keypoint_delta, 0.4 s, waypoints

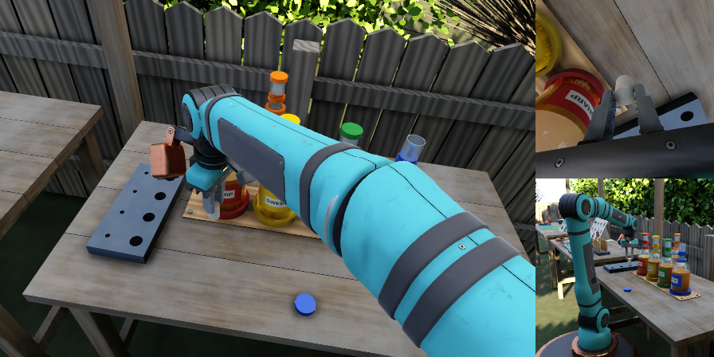R -65 554 495, -1 100 0, -46 0 -89, 23. Camera 691, 6 69 72, 100 -9 0

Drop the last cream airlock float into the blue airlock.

R625378521499499497503499505
